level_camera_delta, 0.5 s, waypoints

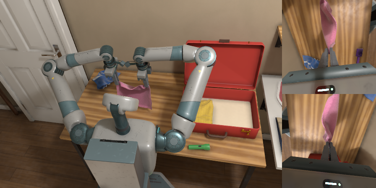R -82 1030 1071, 4 99 13, 22 -14 97, 3. L -272 1029 1116, 3 99 13, -22 14 -96, 9. Base. Camera 2050, -8 72 69, 99 11 0

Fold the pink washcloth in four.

R500500500500500500498 L500500500500500500499 B500500500
